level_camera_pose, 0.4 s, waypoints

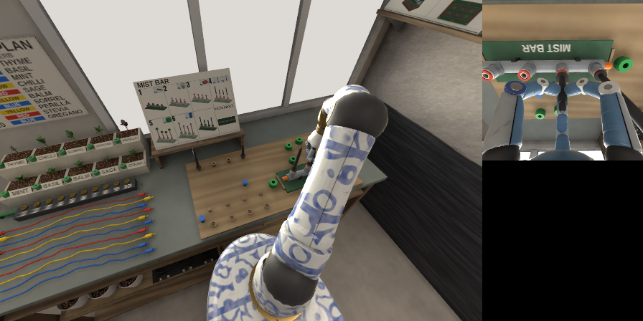R 311 617 556, -1 100 -1, -98 -1 19, 8, tips 0 -12 132, 10 6 131, -11 5 132. Base. Camera 1514, 0 75 66, 100 0 0
R578654389499600499402499519008t500500500i500500500m500500500 B500500500

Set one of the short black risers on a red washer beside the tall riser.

R578656389499600499402499519000t500505497i492497495m507495494
